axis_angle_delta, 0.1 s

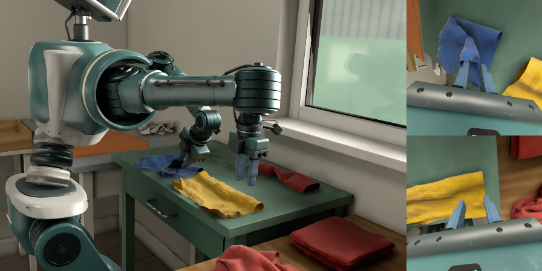R 376 -274 910, 0 0 -100, 1 -100 0, 38. L 377 45 867, -1 62 -79, 1 -79 -62, 22. Base. Camera -340 -1106 1291, 55 80 -24, 83 -56 4

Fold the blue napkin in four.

right position: 0.0 0.0 0.0
left position: 0.0 -1.1 1.5; rotation: -0.79 -0.61 0.01 0.4
